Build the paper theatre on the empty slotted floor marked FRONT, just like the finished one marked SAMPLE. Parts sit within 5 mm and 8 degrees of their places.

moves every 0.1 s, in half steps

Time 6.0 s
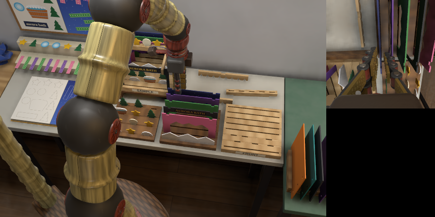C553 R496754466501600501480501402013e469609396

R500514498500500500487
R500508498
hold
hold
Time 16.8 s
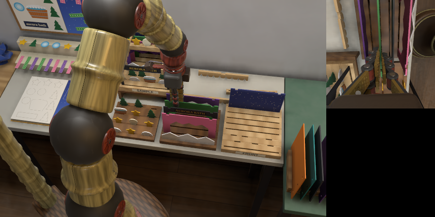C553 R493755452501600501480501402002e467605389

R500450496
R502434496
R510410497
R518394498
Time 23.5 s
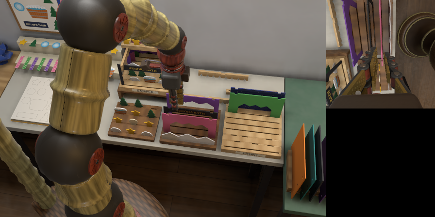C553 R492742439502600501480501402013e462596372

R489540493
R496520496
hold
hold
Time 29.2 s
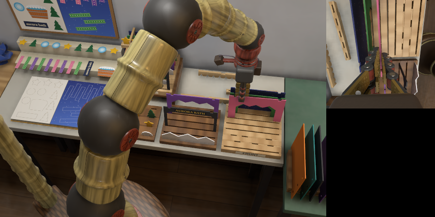C553 R548751450504600501480501402002e492613389

R498506496
R496504498
R496500500
R496498500500502500500
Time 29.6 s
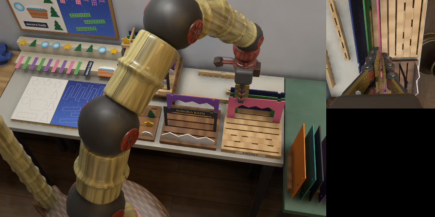C553 R547753450504600501480501402002e492614390

hold
R502498496500502502500
R504500496502500504500
R506504497501500506500
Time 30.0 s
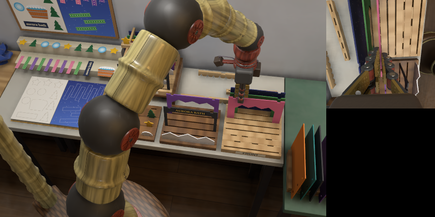C553 R547753451503600500479501402002e493615390

R504506496
R502508496
R500508496
hold
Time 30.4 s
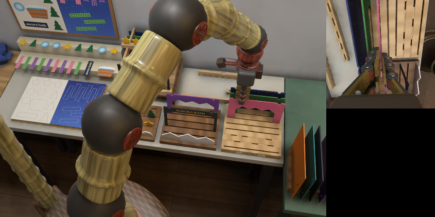C553 R548755450501600501479501402002e495616391

R500500498
hold
hold
hold
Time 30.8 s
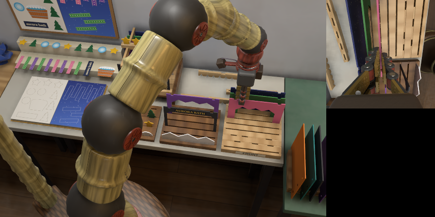C553 R548755450501600501479501402002e495616391

R500498496500500500510
R500498496500500500507
hold
hold
hold
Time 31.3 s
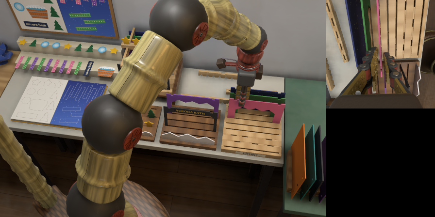C553 R548756450501600500479501402013e495616391

hold
R498492498
R498476498
R496454498
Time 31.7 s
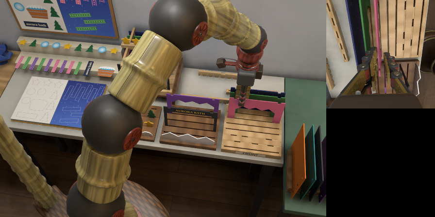C553 R548754450501600500479501402013e495616391

R485430494
R463422490
R431434486
R404456481
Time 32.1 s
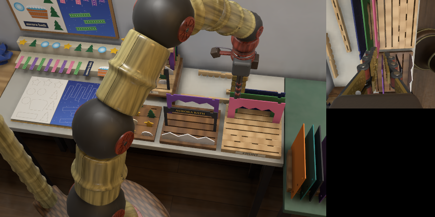C553 R541741449501600501479501402013e487607385

R388480477
R386496477
R386508477500498502500
R386514477
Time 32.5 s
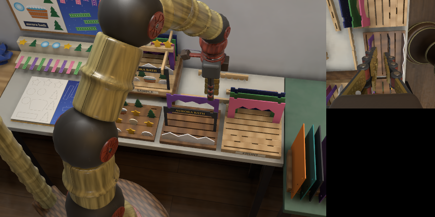C553 R518740446501600501480501402013e474601379

R386518477
R384522475
R384524477
R386526477
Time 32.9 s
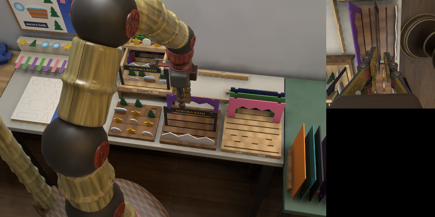C553 R495744442501600501480501402013e464598376

R388532477500498502500
R392540478
R402558481
R417572484500500504500
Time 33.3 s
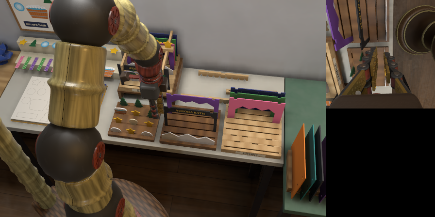C553 R474753438502600500481501402013e457599378

R443578487
R467570492
R487550494
R494532495
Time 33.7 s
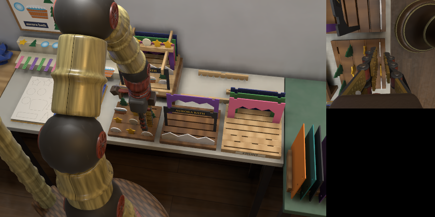C553 R465767437500600499481499402013e456606387

hold
R500502496
hold
hold
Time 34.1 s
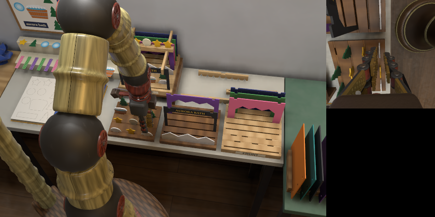C553 R465769437500600500481500402013e456607389

hold
R498514502
R496530502502502498500
R496538500
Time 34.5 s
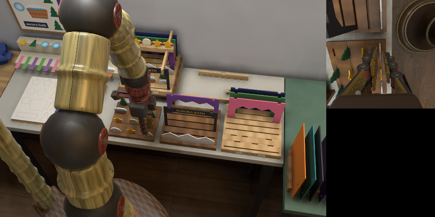C553 R465773437501600500480501402013e456609391

R498530500
R500520498
R500514496502500500487
R500508496
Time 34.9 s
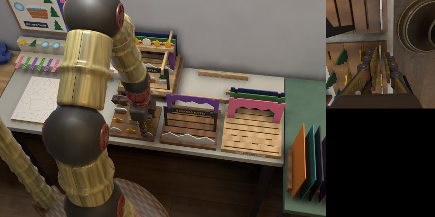C553 R465778437501600501480501402013e456612395

R500504498
hold
hold
hold
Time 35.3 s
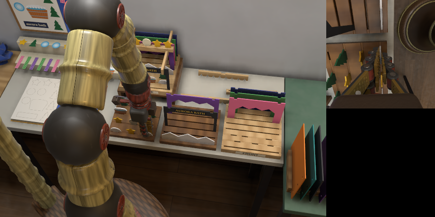C553 R465778437501600501480501402003e457613396

hold
R500496498
hold
hold
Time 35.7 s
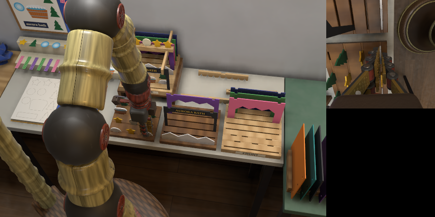C553 R465778437501600501480501402002e457613396

R500484498
R502470498
R506452497
R515440494
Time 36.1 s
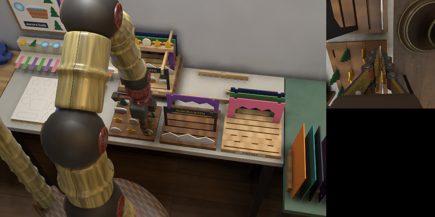C553 R466772437501600502480502402002e456610392

R539430490
R568428488498500500500
R594440485498500498500
R607454482496500496500
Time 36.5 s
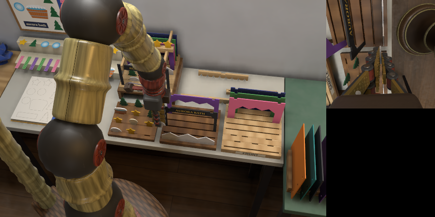C553 R480760435501600502480502402002e460602381

R613470481497500492500
R615476483497502490500
R617482481497502490500
R619486481497500490500
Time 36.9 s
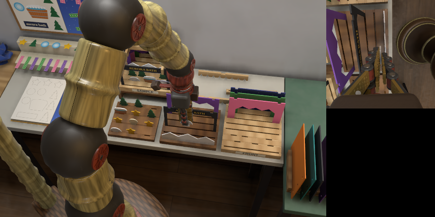C553 R503755432505600500480501402002e468601378

R619492479497500490500
R619494479497500488500
R619496479497500488500
R617500481497500488500
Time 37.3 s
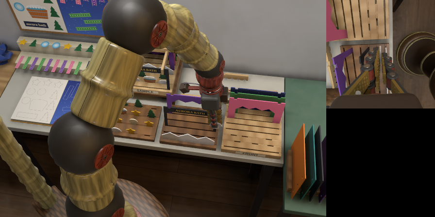C553 R526755428511599499480501402002e477603377

R619502481499500488500
R619508481499500488500
R617512481499500490500
R615520481497500492500
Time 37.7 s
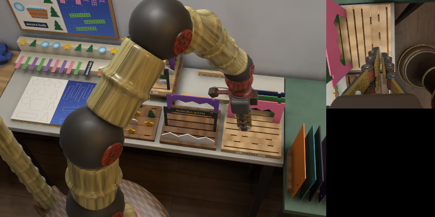C553 R549757424517599498480501402002e487608378

R611532480499500494500
R603546484499500494500
R578554487
R551556490
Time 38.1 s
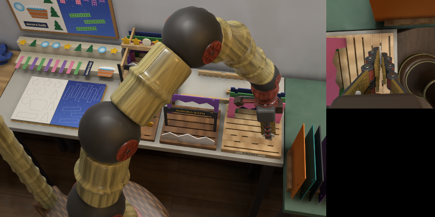C553 R568766422519598497480500402002e500616381

R525544493
R508528497
R500512500
Re513502512
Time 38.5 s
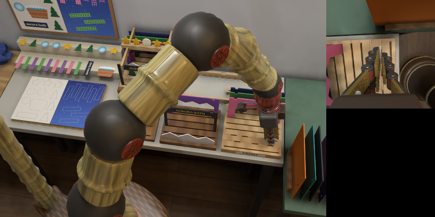C553 R570771421520598497480501402002e504621382

R498500498
hold
hold
R498504498
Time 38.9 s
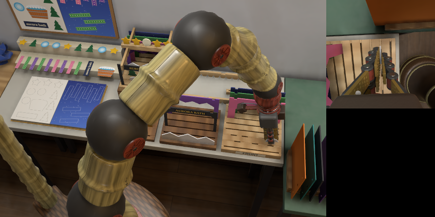C553 R570772421520598497480501402002e505621383

R498512498
R498516498
R498510498
R496504500
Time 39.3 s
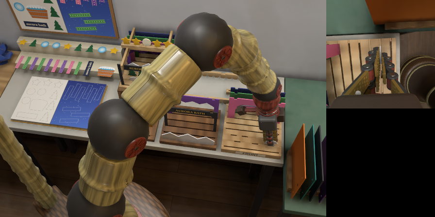C553 R570775421520598497480501402002e506623384

R494500499502500500500
R496498498502500504500
R500498498503500510500
R504500496502498516500
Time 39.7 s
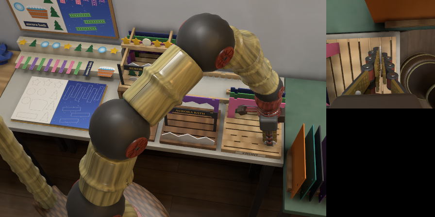C553 R570775421516599498480501402002e507623384

R506502497504498521500
R506502497505500523500
R506504499506500521500
R504508498505500513500
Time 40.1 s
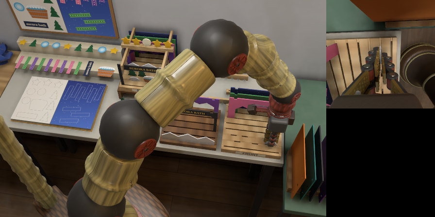C553 R571776421501600501480501402002e513626382

R502512498502500504500
hold
hold
hold
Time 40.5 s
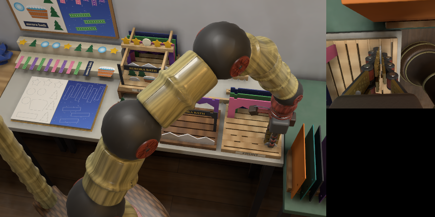C553 R571778421501600501480501402002e515627382

hold
hold
hold
R500500498500500500510
R500500498500500500507
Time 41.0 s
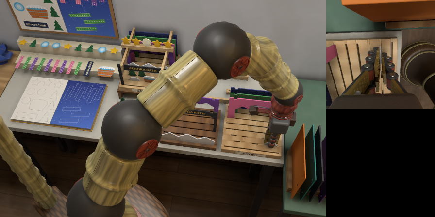C553 R571778421500600501480501402002e515628382

hold
R498500498
hold
hold
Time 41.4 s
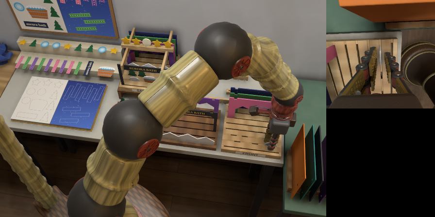C553 R571778421500600501480501402016e515628382

R498492498
R498476498
R496454500
R480428502
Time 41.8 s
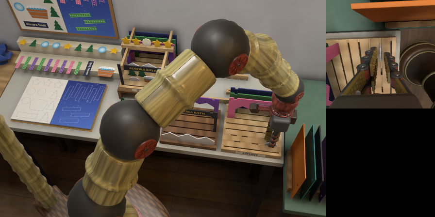C553 R571773421501600501480501402013e513625381

R457418505
R430420510
R408434514
R392450516
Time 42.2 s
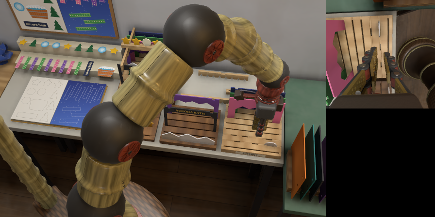C553 R556758423501600501480502402013e501613378

R385462517
R383472517
R381478517
R381482517
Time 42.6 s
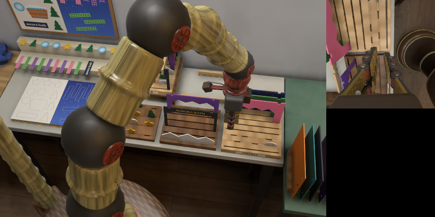C553 R536754427502600501480501402013e487605377

R382486515
R382490515
R382492515
R381494517
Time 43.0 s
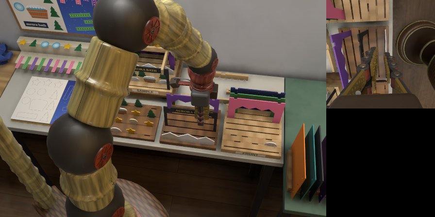C553 R510752431502600501480501402013e474600376

R381494517
R381496517
R381498517
R381502517
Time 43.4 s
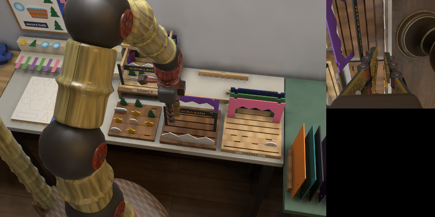C553 R486751435502600501480501402013e463598376

R380506514
R382508515
R382512515
R383518517
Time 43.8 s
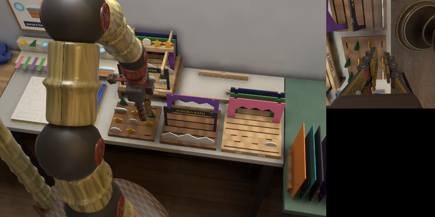C553 R463753439502600501480501402013e453598378

R383526517
R390538516
R398548512
R422558509
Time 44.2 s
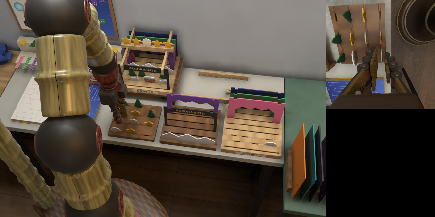C553 R441762442502600500480501402013e444602385

R449558506
R476546501
R490530499
R496514498
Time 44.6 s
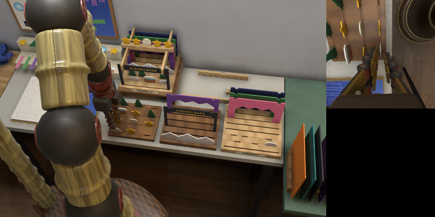C553 R437771443501600501480501402013e440608393

hold
hold
hold
R500506498
R500516498
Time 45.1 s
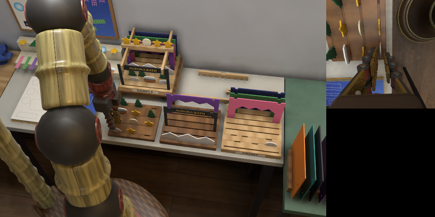C553 R436771443500600501480501402013e440609394

R500524498
R500524498
R500522496
R500516496500500500487
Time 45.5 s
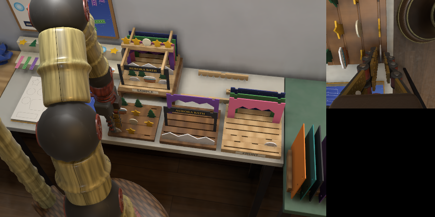C553 R436776443500600501480501402013e440613398

R500508498
R500502498
hold
hold
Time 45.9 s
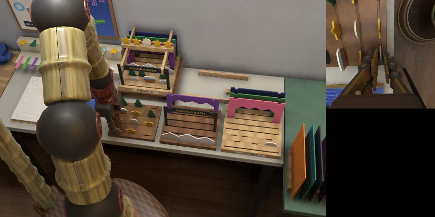C553 R437778443500600500480500402011e440614399

hold
hold
hold
hold
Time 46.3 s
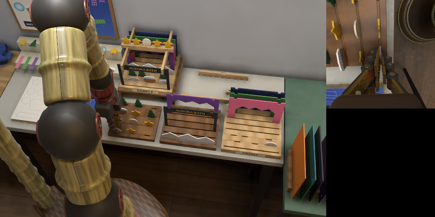C553 R437778443500600501480501402002e440614399

R500486498
R500472498
R504454496
R511442495
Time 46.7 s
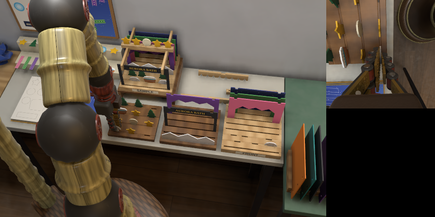C553 R437774443500600501480501402002e440611396

R535428492500500498500
R562424489
R588432484
R601444483498502496500
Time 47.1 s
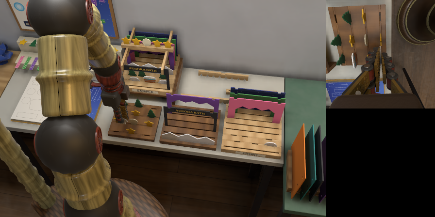C553 R447760442500600502480502402002e446602385

R607458482497502494500
R610466484499500492500
R613472481497500490500
R615476479497500490500
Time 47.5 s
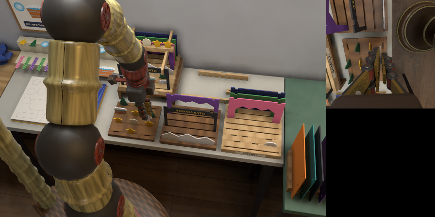C553 R466754439503600501480502402002e454599378

R615480479497500488500
R615482481497500488500
R615484481497500488500
R615486481497500488500
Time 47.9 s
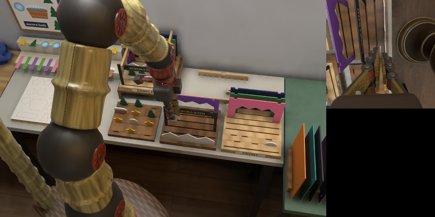C553 R492750435510600499480501402002e461598375

R617488481497500490500
R617490481499500490500
R617496481499500490500
R615506479499500490500
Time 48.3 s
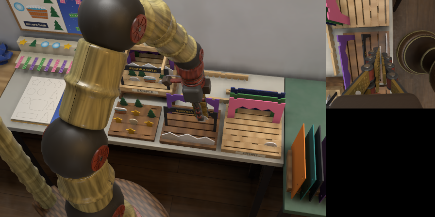C553 R512748431514599498480501402002e470599375

R611520480499500492500
R607538482499500494500
R592562484499500494500
R574578486
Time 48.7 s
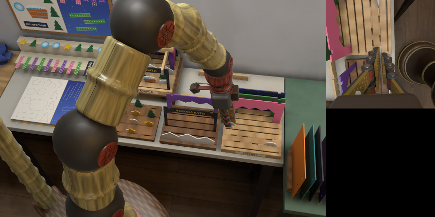C553 R534754428518598497480501402002e482605379

R546578489
R525568495
R508548497
R502532496
